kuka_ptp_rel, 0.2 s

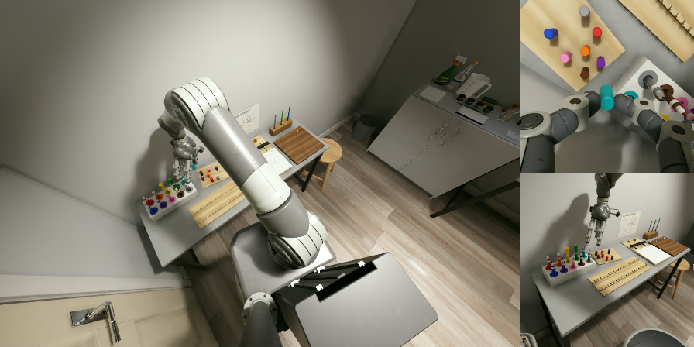R joints -21 50 1 82 -12 57 -135, 641 248 934, -4 4 -100, -76 65 6, 12, tips 0 -19 175, 30 101 173, 0 16 177, -30 101 174. Torso joints 848. Base. Camera 3 129 1702, 48 -21 -85, -40 -92 0

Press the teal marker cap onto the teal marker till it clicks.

PTP_REL {A1 -4.54, A2 2.34, A3 -1.32, A4 -4.79, A5 0.48, A6 2.75, A7 2.13}
GRIP(0.0)
SET_index({index_x 0.0, index_y -1.8, index_z 0.3})
